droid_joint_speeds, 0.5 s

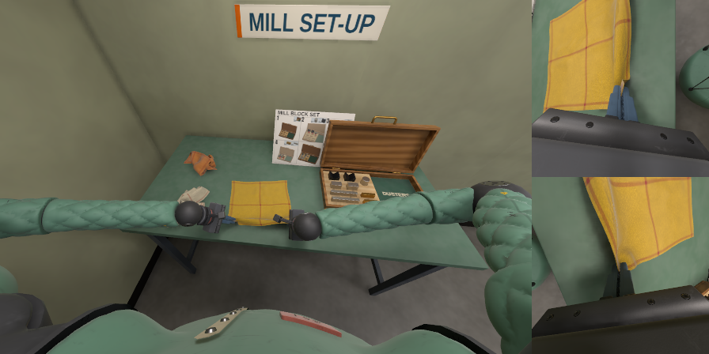R joints 65 45 -109 134 18 -74 13, 514 -77 889, 49 16 -86, 87 -1 50, 2. L joints 59 66 -101 131 -145 31 155, 517 174 887, 32 -56 -76, -85 18 -49, 2. Torso joints 828. Base. Head 3 47. Camera 141 6 1587, 68 4 -74, 5 -100 0

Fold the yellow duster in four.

[0.00, 0.00, 0.00, 0.00, 0.01, 0.00, 0.00, 0.82, 0.00, 0.00, 0.00, 0.00, 0.00, 0.00, 0.00, 0.83, 0.000, 0.000, 0.000, 0.000, 0.00, 0.00]
